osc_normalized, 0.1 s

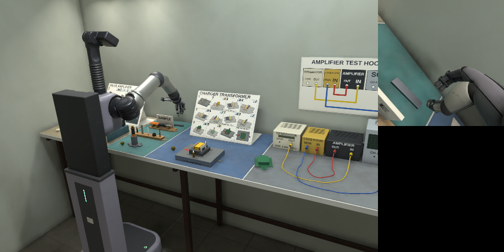R 681 -63 95, 0 1 -100, 100 8 0, 28, tips 13 19 105, 20 59 105, 5 59 105, -8 34 55. Base. Camera -1050 -1219 766, 79 50 -35, 51 -86 -6

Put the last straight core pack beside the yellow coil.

[-0.003, 0.010, -0.072, 0.000, 0.000, 0.000, 0.32, 0.000, 0.000, 0.000, 0.000, 0.000, 0.000, 0.000, 0.000, 0.000, 0.000, 0.000, 0.000, 0.000, 0.000, 0.000]
